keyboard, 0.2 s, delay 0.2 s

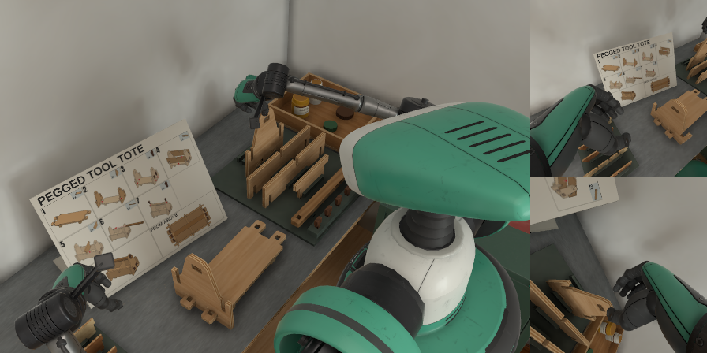R -21 872 1140, 27 85 45, -88 3 47, 28, tips 15 25 124, 21 68 125, 4 68 125, -13 69 122, -28 71 109. L -271 814 536, 39 87 31, 63 -1 -78, 34, tips 15 -23 124, 21 -71 125, 4 -71 125, -12 -72 122, -27 -74 109. Base. Camera 1131, 0 70 71, 100 0 0

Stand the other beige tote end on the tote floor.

R> d2 f14 w11 e2 L> x1
